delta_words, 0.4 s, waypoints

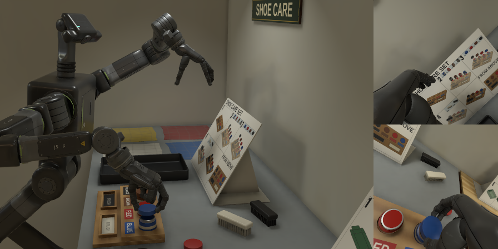R -105 516 1087, 0 100 4, 100 0 -3, 42, tips 16 18 124, 24 74 125, 6 74 125, -10 43 56, -22 41 51. L 25 248 1540, 0 100 0, -100 0 2, 96, tips 15 12 123, 21 -106 124, 4 -106 125, -13 -107 122, -28 -104 102. Base. Camera 602, 0 25 97, 100 0 0

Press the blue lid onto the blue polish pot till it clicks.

R left 1 down 9 near 3 tipaway 0 close 15t503537488i497479495m499481494r500500500l501499501 L right 1 tipaway 0 B500500500
